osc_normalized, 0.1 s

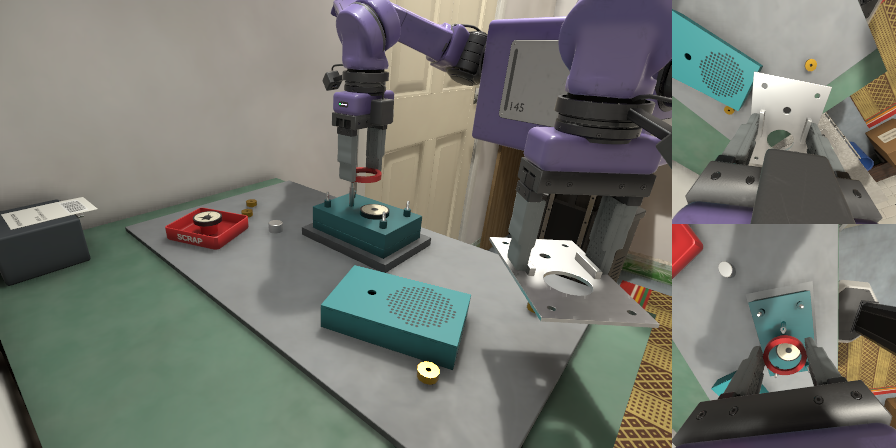R 506 -68 138, 0 0 -100, -96 -27 0, 57. L 497 270 137, 0 0 -100, -82 57 0, 67. Base. Camera 866 448 325, -47 -78 -42, -86 51 2

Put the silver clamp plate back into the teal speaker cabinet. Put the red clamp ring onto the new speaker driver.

[-0.010, 0.029, -0.066, 0.000, 0.000, 0.000, -0.09, -0.002, -0.001, 0.000, -0.001, 0.000, 0.006, -0.21, 0.000, 0.000, 0.000]
